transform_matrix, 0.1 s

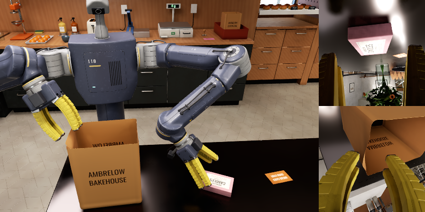R 545 -139 1225, 31 42 -85, 10 88 47, 46. L 607 322 1001, 40 57 -72, -82 58 0, 110. Camera 1206 -18 1662, -84 21 -49, 24 97 0
right matrix: -0.946 0.098 0.309 0.545 0.227 0.879 0.419 -0.139 -0.230 0.467 -0.854 1.225; gripper: 0.046
left matrix: -0.417 -0.818 0.397 0.607 -0.590 0.576 0.566 0.322 -0.692 0.002 -0.722 1.001; gripper: 0.110

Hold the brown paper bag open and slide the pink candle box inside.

right matrix: -0.946 0.098 0.308 0.545 0.227 0.879 0.419 -0.139 -0.230 0.467 -0.854 1.219; gripper: 0.045
left matrix: -0.416 -0.818 0.398 0.607 -0.590 0.576 0.566 0.323 -0.692 0.001 -0.722 0.996
